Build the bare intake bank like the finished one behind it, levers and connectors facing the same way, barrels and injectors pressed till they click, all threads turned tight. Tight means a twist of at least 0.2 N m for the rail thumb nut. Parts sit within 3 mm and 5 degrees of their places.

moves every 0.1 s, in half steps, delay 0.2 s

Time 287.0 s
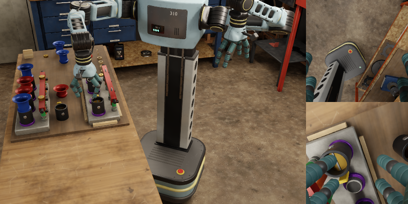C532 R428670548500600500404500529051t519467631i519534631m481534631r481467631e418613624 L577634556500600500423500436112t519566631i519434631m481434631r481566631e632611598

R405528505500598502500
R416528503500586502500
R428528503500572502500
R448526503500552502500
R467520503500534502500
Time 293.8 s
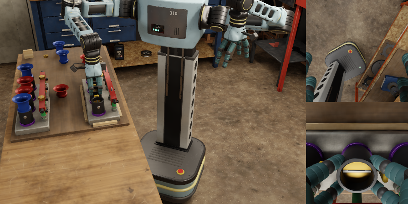C532 R438679570500600501473499596030t520478629i519523630m481523630r481477630e406612638 L577634557500600500423500436112t519566631i519434631m481434631r481566631e632611598

R500502502
R500498502
R500496502
hold
hold
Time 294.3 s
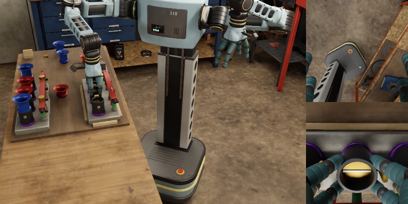C532 R438679570500600501473499596030t520478629i519524630m481523630r481477630e406612638 L577634556500600500423500436112t519566631i519434631m481434631r481566631e632611598

R502500502t499520492i500468485m500468485r500532485
Rt500507498i500488497m500488497r500512497
Rt500499500i500501500m500501500r500499500
Rt500497500i500503500m500503500r500497500
R500498502t500496500i500504500m500504500r500495500
R499494504t499492501i500507500m500508500r500492500
R499482504498500500500t499491501i500507500m500508500r500491500
R499466504t498494501m500506500r500495500
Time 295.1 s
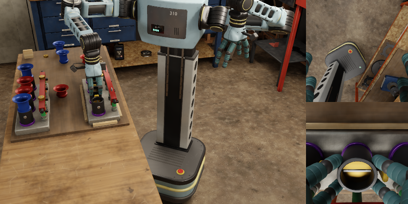C532 R438678570500600501473499596040t520472630i519529631m481528631r481472631e406612638 L577634556500600500423500436112t519566631i519434631m481434631r481566631e632611598

R499452506i500502500m500502500
R493446513
R475450540500496500500
R455460568500494500500t500505500i500495500m500495500r500505500e466486573
R435470597500492500500
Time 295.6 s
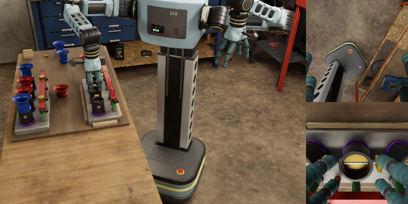C532 R436669572500600500473500596051t518466631i519533631m481533631r481467631e405609642 L577634556500600500423500436112t519566631i519434631m481434631r481566631e632611598

R423480615500490500500
R416488626500490500500t500503500i500495500m500495500r500505500
R416494627502490500500t500513497i500480495m500479495r500520495
R416498627502488500500t500505499i500493499m500492499r500507499
R418502628502488500500t500499501i500502501m500502501r500498501
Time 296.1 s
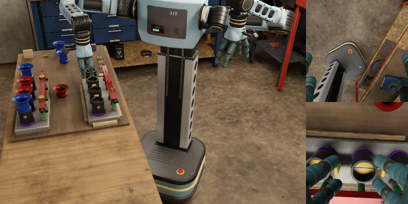C532 R421665594500600499466501594035t518474630i519525630m481525630r481475630e396611667 L577634557500600500423500436112t519566631i519434631m481434631r481566631e632611598

R418504628502488500500
R418506630502490500500
R416508629504490501500
R416508629504490501500e545556616
R416510627504488501500
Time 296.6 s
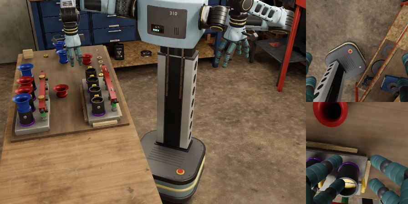C532 R405665618500600498459502591037t518473631i519526631m481526631r481474631e399622697 L577634557500600500423500436112t519566631i519434631m481434631r481566631e632611598

R418512628502488500500
R418516628502488500500e560524586
R418516630502490500500e561504580
R416518629502490502500e559482572
R416518629502490502500e555480561
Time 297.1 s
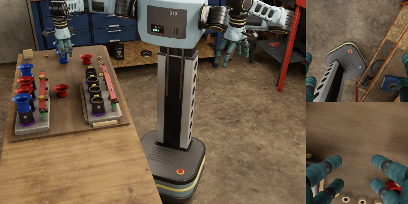C532 R388668644501600499452502588037t518473631i519527631m481527631r481473631e411630717 L577634557500600500423500436112t519566631i519434631m481434631r481566631e632611598

R416520627502490502500
R416522627502490502500
R418526628502488502500e531496527
R418530628502488502500e525504519
R421536624502490502500e514504511
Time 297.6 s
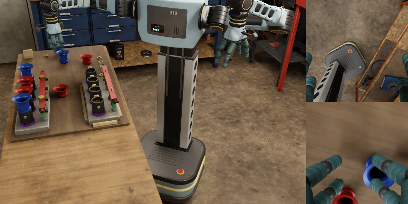C532 R370672670501600499446502584037t518473631i519527631m481527631r481473631e421627728 L577634557500600500423500436112t519566631i519434631m481434631r481566631e632611598

R424542619502490502500e504504503
R433548604504492503500
R445550585504492503500
R466544556
R481534533
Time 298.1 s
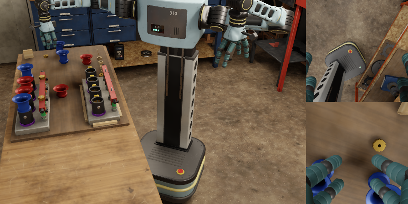C532 R353682696501600499439501579037t518473631i519527631m481527631r481473631e422628729 L577633557500600500423500436112t519566631i519434631m481434631r481566631e632611598

R493520515
hold
R500502502
hold
hold
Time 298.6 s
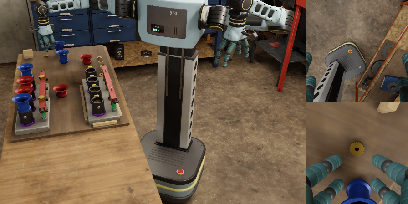C532 R350686700500600500438500579037t518473631i519527631m481527631r481473631e421628728 L577634557500600500423500436112t519566631i519434631m481434631r481566631e632611598

hold
hold
R502500498
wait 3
R502514500
R500530500
R500546500e497516495
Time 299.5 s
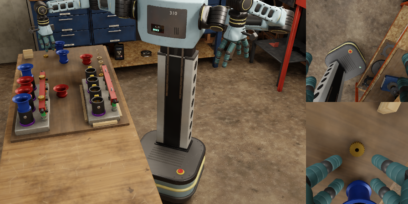C532 R350687699500600500438500579037t518473631i519527631m481527631r481473631e421628728 L577634557500600500423500436112t519566631i519434631m481434631r481566631e632611598

R500550500
R502544500
R502530500t500506500i500494500m500493500r500506500
R502516500t500512500i500488500m500487500r500512500
Rt500513500i500487500m500487500r500512500
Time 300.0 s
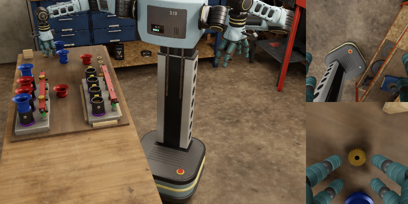C532 R350696699500600500438500579037t518473631i519527631m481527631r481473631e421631727 L576634557500600500423500436112t519566631i519434631m481434631r481566631e632611598

R502504502t500505498i500494498m500493498r500506498
R502506502t500513495i500481492m500481492r500518493
Rt500521490i500469483m500473484r500527485
R500502502t500523489i500466481m500472483r500529483
R502500502t500523489i500466481m500479487r500521487
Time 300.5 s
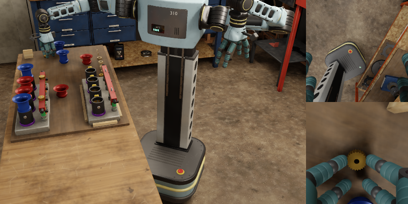C532 R350697699499600500438500579019t518483630i519518631m481505627r481494627e421631727 L577634557500600500423500436112t519566631i519434631m481434631r481566631e632611598

R502496500t500522490m500480488r500520488
R502482500
R502464502
R502434502
R504412499e503486505
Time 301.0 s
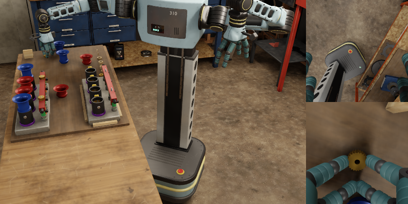C532 R350695699500600500438500579017t518484630i519517630m481504626r481494627e421630728 L576634557500600500423500436112t519566631i519434631m481434631r481566631e632611598

R511408488500494500500e505490505
R523418470500484500500
R545432440500468498500
R567444414500454498500
R582456393500444498500e504498503
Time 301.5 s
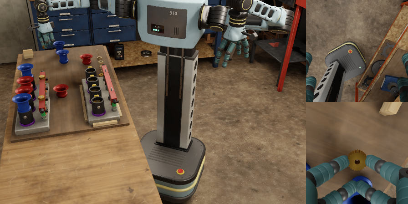C532 R352679696499600500434500575017t518484630i519517630m481504626r481494627e422627729 L577634557500600500423500436112t519566631i519434631m481434631r481566631e632611598

R590466382498438500500e496500497
R593472379498436500500e484502487
R595478379498436498500e475496481
R595482377498436498500e467496473
R593484377498434498500e457494462
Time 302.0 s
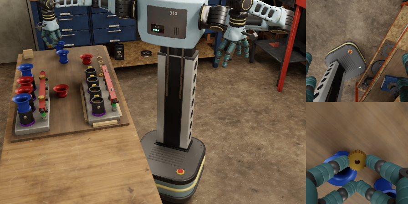C532 R369671673499600500410499543017t518484630i519517630m481504626r481494627e421626728 L577634557500600500423500436112t519566631i519434631m481434631r481566631e632611598

R593486377498434498500e448494448
R593488377498434498500e441488439
R595490377498434498500e439488430
R595490377498434498500e435484413
R595492377498436500500e437482403
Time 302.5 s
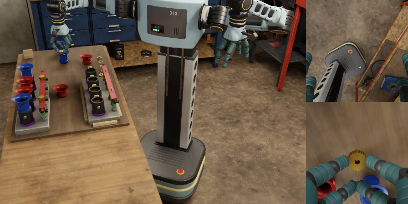C532 R390668645500600500400500492017t518484630i519517630m481504626r481494627e410625718 L577634557500600500423500436112t519566631i519434631m481434631r481566631e632611598

R595492377498436500500
R595494377498436500500
R597494377498434498500
R597494377498434498500
R595494377498434498500
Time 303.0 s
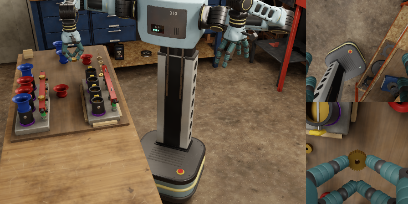C532 R410666619499600501415500448017t518484630i519517630m481504626r481494627e398620694 L577634556500600500423500436112t519566631i519434631m481434631r481566631e632611598

R595496377498434500500e493478347
R596496375498434500500e510476345 Le499504496
R595496377498434500500
R595498377498436500500
R595498377498436498500
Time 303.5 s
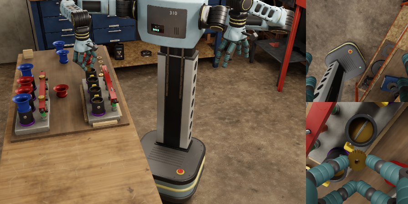C532 R427666595499600501444500417017t518484630i519517630m481504626r481494627e397616661 L577634556500600500423500436112t519566631i519434631m481434631r481566631e632612598

R593498380496436497500
R584498393496442499500
R572500411496452499500
R552500435498464500500
R536500456498476500500
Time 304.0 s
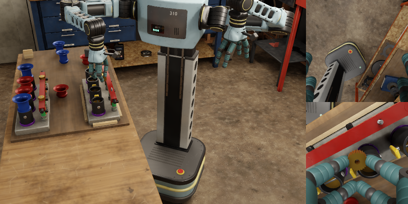C532 R447665569500600501489501401017t518484630i519517630m481504626r481494627e408615635 L577634556500600500423500436112t519566631i519434631m481434631r481566631e632612598

R519498477498486500500
hold
hold
hold
R498500502498500500500
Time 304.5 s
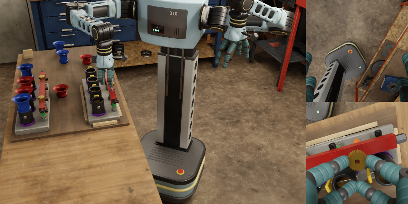C532 R452665563500600500500500400017t518484630i519517630m481504626r481494627e413615629 L577634556500600500423500436112t519566631i519434631m481434631r481566631e632612598

hold
R499502504t500521491i500465480
R501506504
R501512506
R499514504
R499516504
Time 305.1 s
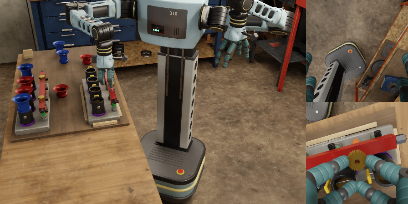C532 R452666563500600500500500400017t518483630i519517630m481504626r481494627e413615629 L577634556500600500423500436112t519566631i519434631m481434631r481566631e632612598

R500516502
R500516502
R500516502
R500512502
hold
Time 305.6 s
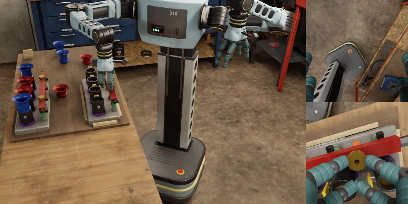C532 R452670563500600500500500400017t518483630i519517630m481504626r481494627e412617629 L577634556500600500423500436112t519566631i519434631m481434631r481566631e632612598

R500502502500500500500
hold
hold
hold
R502498509500546500500e500490502
R503498517500592500500
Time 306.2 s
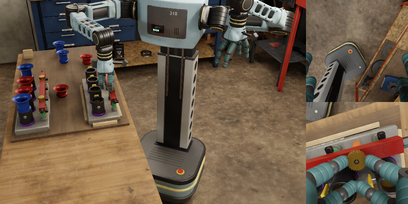C532 R452671563500600500499500400017t518483630i519516630m481504626r481494627e412617629 L577634556500600500423500436112t519566631i519434631m481434631r481566631e632612598

R506498522500628500500
R510500520500640500500
R514500519500644500500
R517500516500644500500
R520498512500644500500
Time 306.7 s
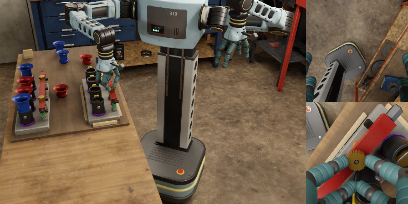C532 R454671567500600500420500440017t518483630i519517630m481504626r481494627e411616631 L577634556500600500423500436112t519566631i519434631m481434631r481566631e632612598

R521498508500644500500
R522500503498644500500e508492491
R523500499498644500500e510488490
R522498494498644500500i499466481
R519498490500644498500
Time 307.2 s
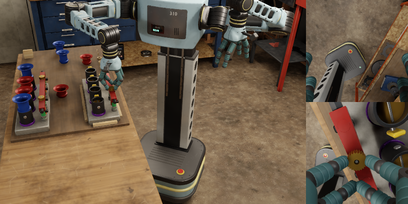C532 R458671567500600499408500539017t518483630i519517630m481504626r481494627e412614630 L577634557500600500423500436112t519566631i519434631m481434631r481566631e632612598

R515498487500642498500
R512500484500642500500t501522490i499466480
R508500483500642500500
R504500480500644500500
R498500481498644500500
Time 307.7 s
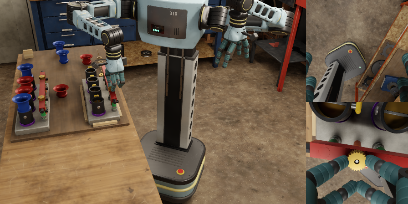C532 R461671564500600500477500597017t519483630i519517630m481504626r481494627e415614626 L577634556500600500423500436112t519566631i519434631m481434631r481566631e632612598

R494498482498644500500e513492488
R489498483500644500500e509488494
R486498487500642500500
R484498490500642500500
R481500494500644500500
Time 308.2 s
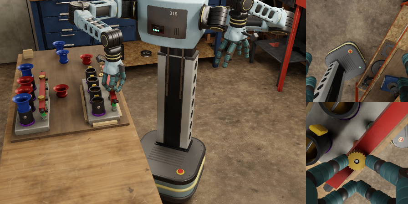C532 R460671560500600500573500568017t519483630i519517630m481504626r481494627e418612624 L577634556500600500423500436112t519566631i519434631m481434631r481566631e632612598

R480498498500644500500
R479500502500644500500t500517493i499473486m500485491r500516491
R478500506500644500500t500506498i500490496m500495497r500505497
R481498510500638500500t500499500i500501500m500501500r500499500
R486498509500604500500t500497500i500503500m500503500r500497500
